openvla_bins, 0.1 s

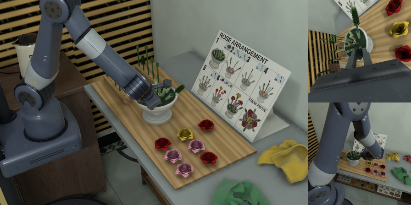R 0 -20 1462, 25 13 96, 52 82 -25, 21. Base. Camera 1841, -6 -81 -58

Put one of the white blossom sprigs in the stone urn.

128 128 128 128 128 128 83 128 128 128
